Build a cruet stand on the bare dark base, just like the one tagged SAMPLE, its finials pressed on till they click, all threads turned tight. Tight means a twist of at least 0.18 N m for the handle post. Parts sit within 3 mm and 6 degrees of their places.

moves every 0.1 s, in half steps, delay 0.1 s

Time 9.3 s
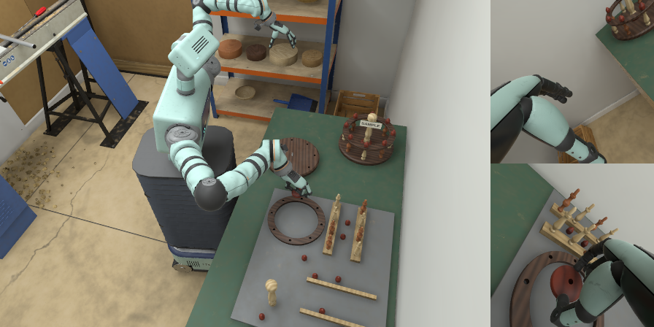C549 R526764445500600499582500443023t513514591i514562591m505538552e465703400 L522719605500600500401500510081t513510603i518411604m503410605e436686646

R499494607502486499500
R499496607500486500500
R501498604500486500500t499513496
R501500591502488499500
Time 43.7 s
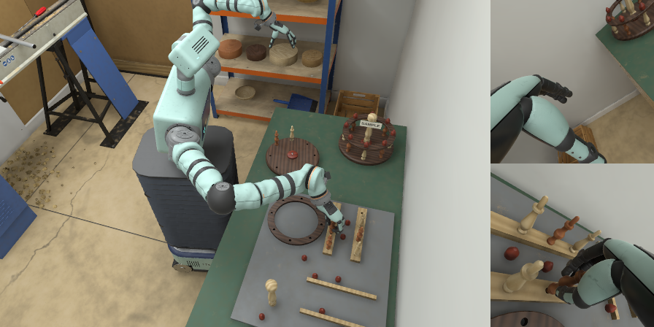C549 R551767407500600500563500423013t513528604i520553605m506553605e466710399 L522719605500600500401500510081t513510603i518411604m503410605e436686645

R497482499
R497492499
hold
hold
R498474501500496500500e498488501
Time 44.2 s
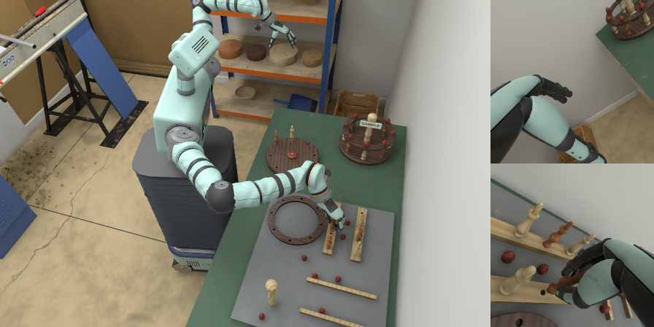C549 R551765407500600499563500423013t513528604i520553605m506553605e466710399 L522719605500600500401500510081t513510603i518411604m503410605e436686645

R498448505500490500500e492476501
R495426519500484500500
R494412537500480500500
R493420561500478500500
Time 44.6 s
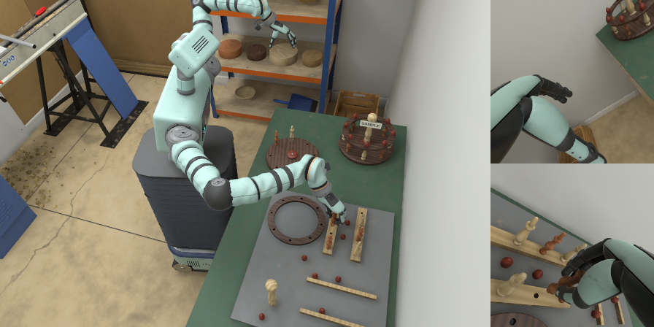C549 R551753410500600499570500429013t513528604i520553605m506553605e464704399 L522719605500600500401500510081t513510603i518411604m503410605e436686646

R494436583502476499500t500509497m499494497
R493460592502476499500t500510497i499496499m499493497
R492480590500480500500t500511496
R492494573500484500500
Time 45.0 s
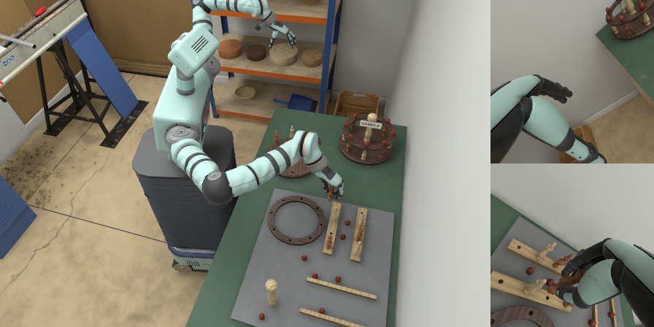C549 R549742428500600500581499442012t513528604i520552605m505553605e467700402 L522719605500600500401500510081t513510603i518411604m503410605e436686646

R494500557500488500500t500509497i500497499m500494498
R495504561503486501500t499507498
R494506572503484501500i500498499
R492508588500480500500
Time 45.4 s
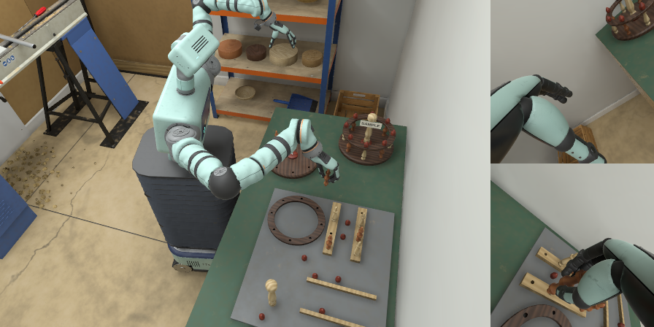C549 R548742442500600500587500451012t513528604i520552605m505553605e471700405 L522719605500600500401500510081t513510603i518411604m503410605e436686646

R489510602500478500500
R489512609500476500500
R491514608502476499500t500509497i499497499e545500544
R491516608502476499500t500511497m500493497
